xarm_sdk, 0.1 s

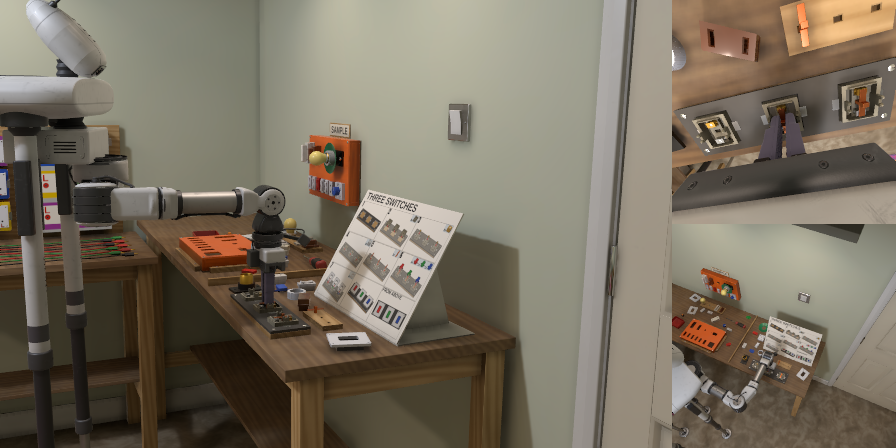R 662 -256 896, 0 0 -100, 32 -95 0, 7. Base. Camera 688 -1881 1348, 8 98 -17, 100 -8 1
arm.set_servo_cartesian([661.7, -255.9, 895.5, 179.8, 0.2, 18.9])
arm.set_gripper_position(55)
base.move(0.0, 0.0, 0.0)

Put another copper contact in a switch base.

arm.set_servo_cartesian([661.7, -255.9, 891.5, 179.8, 0.2, 18.9])
arm.set_gripper_position(35)
